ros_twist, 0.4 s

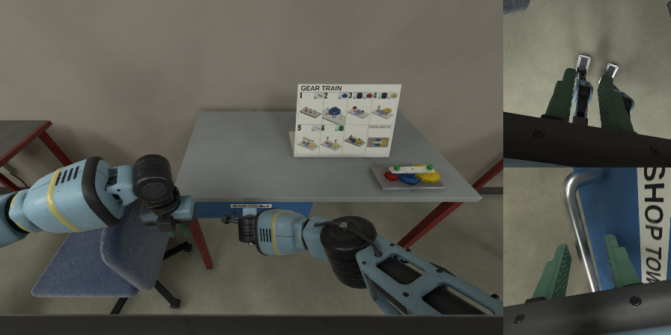R 557 7 692, 61 0 -79, 79 1 61, 38. L 388 191 917, -1 0 -100, 9 -100 0, 26. Base. Head 0 45. Camera 117 0 1428, 71 0 -71, 0 -100 0

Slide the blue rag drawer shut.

right_twist: {linear: {x: -0.028, y: -0.002, z: 0.038}, angular: {x: 0.00, y: -0.01, z: -0.01}}
right_gripper: {position: 0.040}
left_twist: {linear: {x: 0.000, y: 0.000, z: 0.000}, angular: {x: 0.00, y: 0.00, z: 0.00}}
left_gripper: {position: 0.026}
cmd_vel: {linear: {x: 0.000, y: 0.000}, angular: {z: 0.000}}
head: {pan: 0.00, tilt: 0.00}
